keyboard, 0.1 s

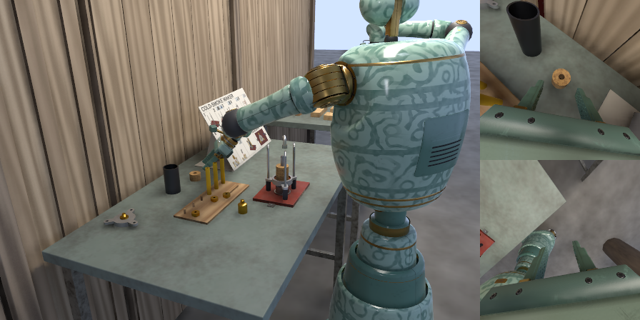R 547 321 1713, 0 100 0, 78 0 62, 48. L -158 591 1518, -71 70 -6, -9 0 100, 62. Base. Camera 654, -1 36 93, 100 4 0

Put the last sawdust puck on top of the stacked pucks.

L> a3 f2
